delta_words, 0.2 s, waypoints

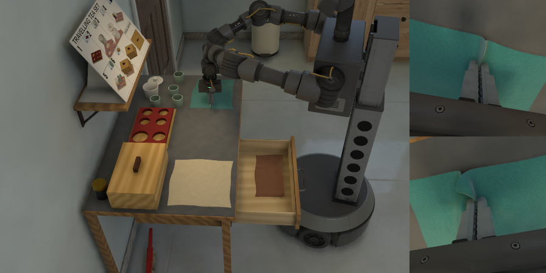R -32 1309 1821, -1 100 0, 100 1 -9, 2. L -47 1310 1663, 0 100 0, -100 0 9, 2. Base. Camera 2083, -4 68 73, 100 6 0

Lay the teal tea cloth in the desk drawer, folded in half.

R left 1 down 1 tipaway 0 open 1 L down 2 tipaway 0 B500500500
